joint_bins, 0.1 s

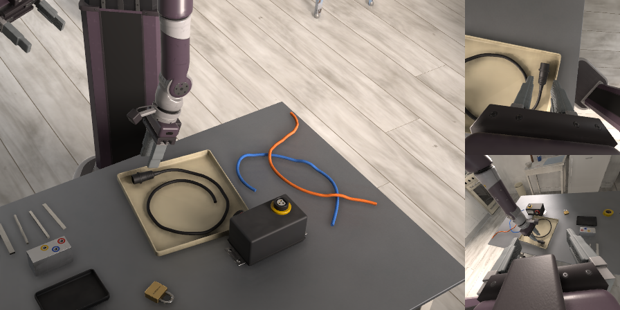R joints 18 19 42 126 -76 -65 -3, 360 -80 392, 44 78 -44, 86 -51 -6, 94. L joints 6 55 56 68 115 18 -1, 396 159 81, 16 -27 -95, -87 -49 0, 36. Torso joints 851. Camera 1807 418 1352, -75 -3 -66, -8 100 4

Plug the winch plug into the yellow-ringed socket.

128 128 128 128 128 128 128 255 127 133 129 123 130 128 127 99 128
